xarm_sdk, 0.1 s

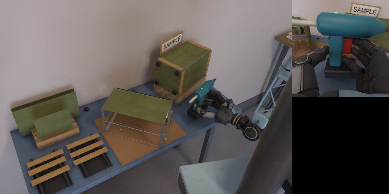R 663 -49 121, 80 60 -1, 60 -80 7, 56, tips 0 -42 176, 30 38 178, 0 37 178, -30 14 178. Base. Camera -243 426 986, 74 -16 -65, -19 -98 3
arm.set_servo_cartesian([662.5, -48.6, 120.8, 98.6, -86.2, 118.4])
arm.set_gripper_position(311)
arm.move_thumb(0.0, -41.6, 175.6)
arm.move_index(30.3, 38.0, 177.9)
arm.move_middle(0.0, 37.4, 178.0)
arm.move_ring(-30.3, 14.4, 178.2)
base.move(0.0, 0.0, 0.0)

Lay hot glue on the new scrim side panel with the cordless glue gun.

arm.set_servo_cartesian([632.3, -44.0, 135.9, 168.8, -84.8, 62.8])
arm.set_gripper_position(230)
arm.move_thumb(0.0, -33.1, 174.1)
arm.move_index(30.3, 34.3, 177.3)
arm.move_middle(0.0, 33.7, 177.6)
arm.move_ring(-30.3, 8.4, 176.1)
base.move(-0.1, 0.0, 0.0)
